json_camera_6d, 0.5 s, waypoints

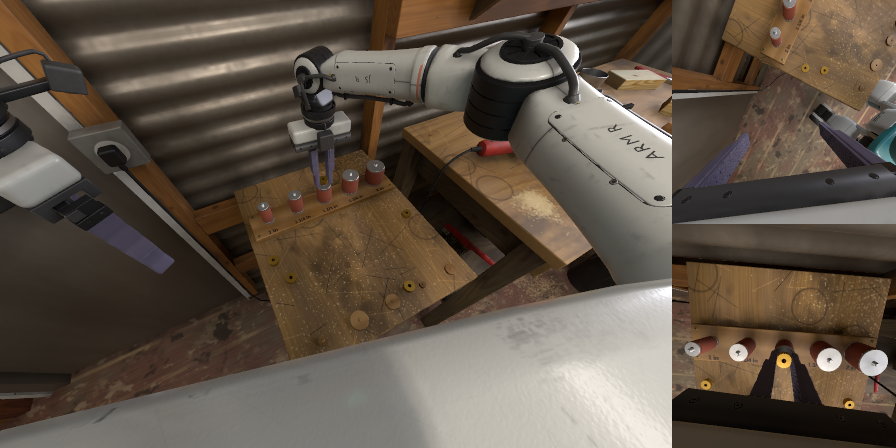R -35 -121 607, 0 58 81, 92 -32 23, 24. L -307 27 333, 0 58 82, 88 39 -27, 128. Base. Head -12 55. Camera 1277, 0 -58 -82
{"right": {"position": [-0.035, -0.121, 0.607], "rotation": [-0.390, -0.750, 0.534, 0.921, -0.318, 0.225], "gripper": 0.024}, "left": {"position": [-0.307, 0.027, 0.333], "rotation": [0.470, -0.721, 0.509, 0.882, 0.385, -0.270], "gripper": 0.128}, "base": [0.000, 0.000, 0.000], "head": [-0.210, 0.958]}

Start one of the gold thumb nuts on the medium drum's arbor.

{"right": {"position": [-0.035, -0.120, 0.607], "rotation": [0.597, -0.655, 0.464, 0.802, 0.487, -0.345], "gripper": 0.014}, "left": {"position": [-0.307, 0.027, 0.333], "rotation": [0.464, -0.721, 0.514, 0.886, 0.380, -0.266], "gripper": 0.128}, "base": [-0.001, 0.000, 0.000], "head": [-0.211, 0.958]}
